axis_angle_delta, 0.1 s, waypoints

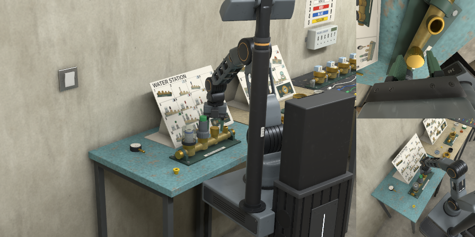R 440 -63 92, 0 0 -100, -65 -76 0, 48. Camera -1162 1212 885, 78 -53 -35, -56 -83 0

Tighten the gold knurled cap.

position: 0.0 0.0 -0.1; rotation: 0.00 0.00 1.00 10.7; gripper: 1.0
